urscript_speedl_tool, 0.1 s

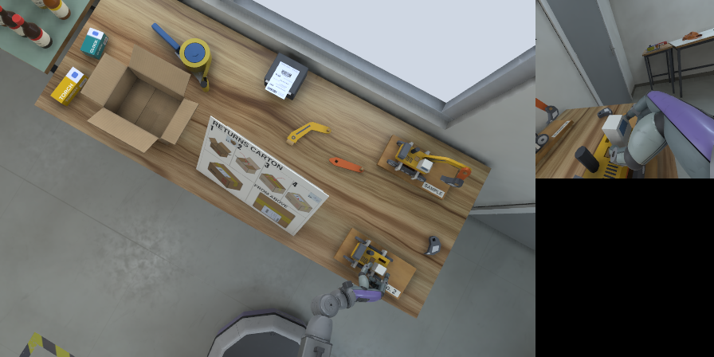R 364 1303 -164, 45 55 70, 85 -1 -53, 27, tips 15 16 122, 15 79 123, 6 35 83, -8 31 77, -18 31 69. Base. Camera 1416, 1 99 10, 100 -1 0

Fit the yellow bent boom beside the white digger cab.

speedl(in_tool([0.000, 0.000, 0.000, 0.00, 0.00, 0.00]), a=5)
rq_move(181)
set_thumb([0.000, 0.000, 0.000])
set_index([0.000, 0.000, 0.000])
set_middle([0.002, -0.006, 0.011])
set_ring([0.000, 0.000, 0.000])
set_little([0.000, 0.000, 0.000])
set_base([0.000, 0.000, 0.00])
